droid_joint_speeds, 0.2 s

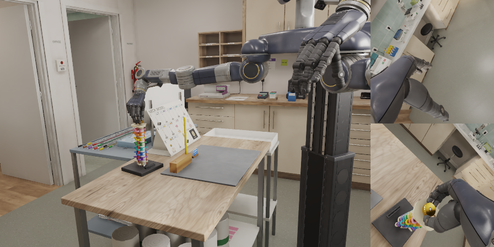R joints 50 85 76 13 -40 -101 -108, 476 -605 259, 0 0 -100, 66 75 0, 25, tips 15 27 124, 24 67 125, 6 66 125, -10 40 63, -21 39 56. L joints 90 93 -40 107 96 -102 19, 363 378 499, 0 0 -100, -100 0 0, 96, tips 15 12 123, 21 -106 124, 4 -106 125, -13 -107 122, -28 -104 102. Torso joints 736. Base. Camera 831 805 565, -38 -90 -23, -92 40 -4

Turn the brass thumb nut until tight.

[-0.57, -0.16, 0.12, 1.27, 0.02, 0.02, 0.30, 0.90, 0.000, 0.000, 0.000, 0.000, 0.000, 0.000, 0.000, 0.000, 0.000, 0.000, 0.000, -0.007, -0.002, 0.001, -0.005, 0.00, 0.00, 0.00, 0.00, 0.00, 0.00, 0.01, 0.00, 0.000, 0.000, 0.000, 0.000, 0.000, 0.000, 0.000, 0.000, 0.000, 0.000, 0.000, 0.000, 0.000, 0.000, 0.000, 0.000, 0.000, 0.000, 0.00]
